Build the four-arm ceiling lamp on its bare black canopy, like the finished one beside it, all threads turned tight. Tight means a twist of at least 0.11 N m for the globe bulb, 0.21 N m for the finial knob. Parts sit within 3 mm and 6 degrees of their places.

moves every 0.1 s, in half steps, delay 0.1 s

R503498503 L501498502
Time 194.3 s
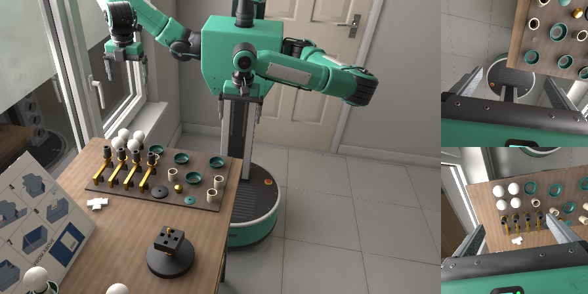C537 R424632512500600500599500485110e386569596 L519652489500600500401500514110e610618491

R503494503 L503496503
R501486502e501488494 L503488503e500490500
R503476500e502474493 L504476502e500478500
R504464502e502462493 L503464500e500466500
R503456503e502458496 L503456503e499460498
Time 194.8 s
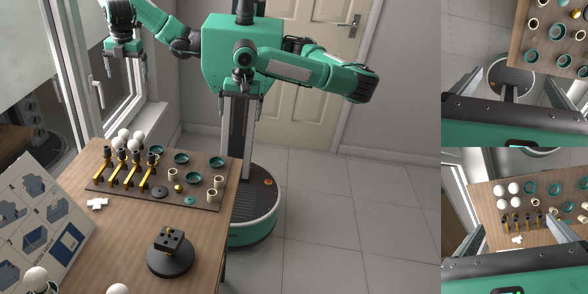C537 R424628512500600500599500485110e386567596 L519649489500600500401500514110e610616491

R503446503e502454496 L503446503e497454500
R503444503e503454495 L501444502e497454500
R501450502e503454495 L501450502e497456500
R501456502e502456493 L501456502e500460500
R504456502e501456494 L504458502e500460500
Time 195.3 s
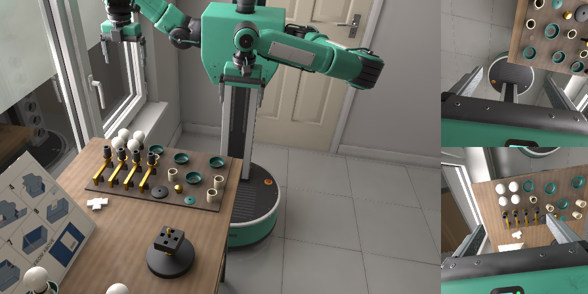C537 R424615512500600500599500485110e386555596 L519636489500600500401500514110e609604491

R504454502e501456494 L504456502e500460500
R503454503e502456496 L503456503e500458500
R503456503e502458496 L501458502e499460498
R503460503e501460494 L501460502e499462498
R501460502e501458494 L503458503e500462500
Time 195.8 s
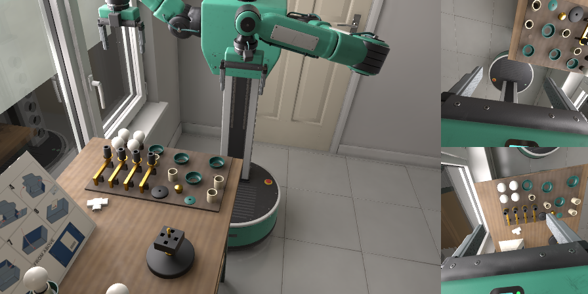C537 R424604512500600500599500485110e386544596 L519624489500600500401500514110e610593491

R501456502e501456494 L503456503e500460500
R503452503e503454495 L504454502e500458500
R503454503e502456493 L504456502e500460500
R504458502e502458493 L503458503e499460498
R504460502e501460494 L501460502e499462498
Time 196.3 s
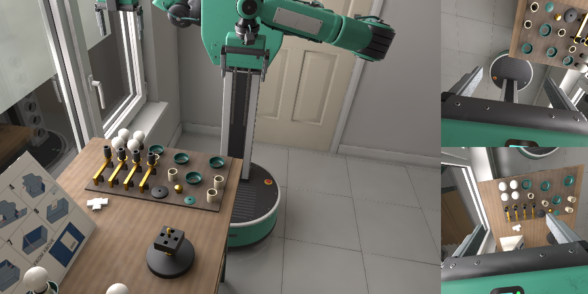C537 R424593512500600500599500485110e386533596 L519613489500600500401500514110e610581491

R503458503e501458494 L501458502e499462498
R503458503e501456494 L503458503e500460500
R503464503e499458493 L503464503e502462499
R503474503e501468492 L504476502e502474499
R503486500e501482492 L504488502e500488500
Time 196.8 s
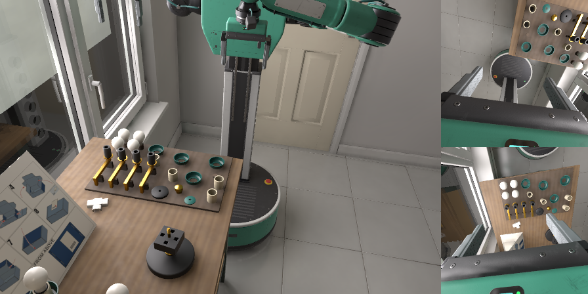C537 R424583512500600500599500485110e386522596 L519603489500600500401500514110e610571491

hold
hold
R503496503 L501496502
hold
hold
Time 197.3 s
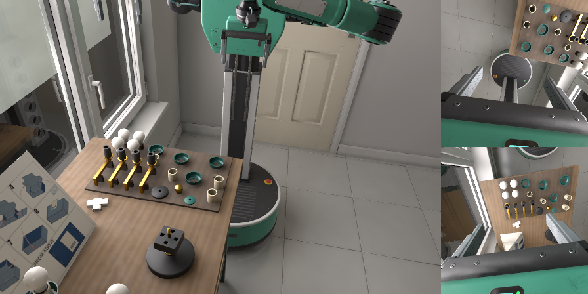C537 R424582512500600500599500485110e386520596 L519603489500600500401500514110e610569491

B501503498
B503511493
B505521487
B508531480
B510539475
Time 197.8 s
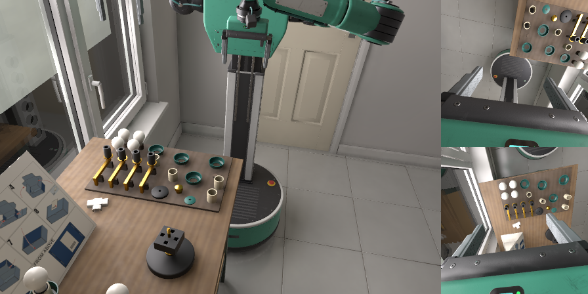C537 R426583513501600500598499482110e390520597 L520603487501600500401501517110e612569488

B513547470
B515554465
B517560461
B518564459
B519566457
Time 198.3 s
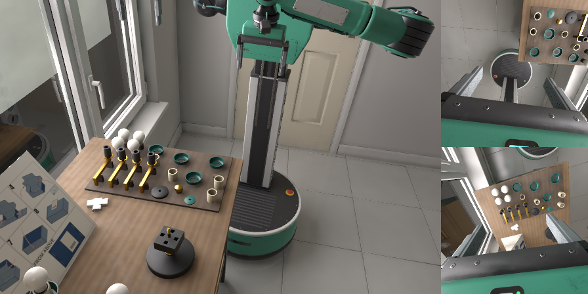C537 R441582513501600500595500470110e413520601 L531603476500600500404500529110e621569467

B519567456
B519567456
B519566458
B518562460
B516557463
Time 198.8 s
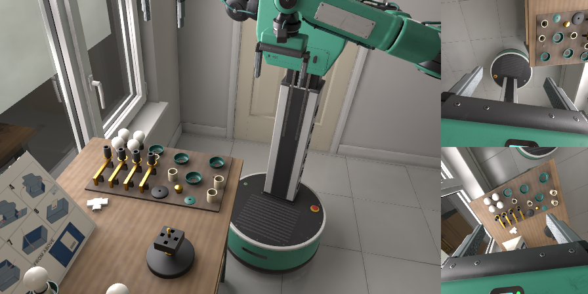C537 R459582511500600500590500456110e445520603 L542603460500600500410500543110e629569438

B514551467
B512544471
B509536477
B507527483
B504517489
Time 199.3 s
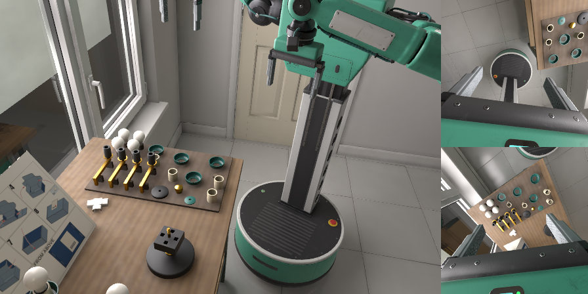C537 R471582508500600500584500446110e468520602 L549603449500600500415500553110e632569416

B502507495
B503505496
B509510492
B517518485
B524525480
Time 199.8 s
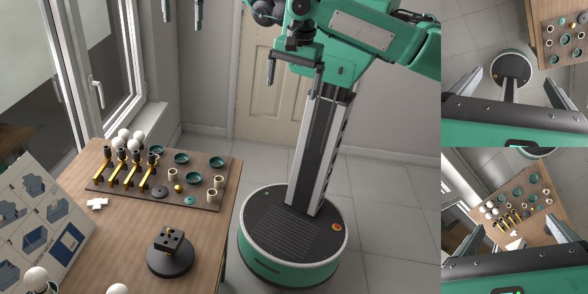C537 R472582509501600500583499444110e473520600 L547602447500600499417501555110e631569410

B529532475
B534538470
B539543466
B543547463
B546549460
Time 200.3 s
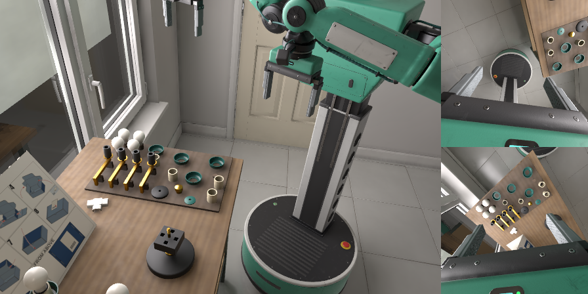C537 R474582496500600500576500435110e483520589 L542603427500600500423500564110e622569385

B548550459
B548551459
B547551459
B546549460
B543546463
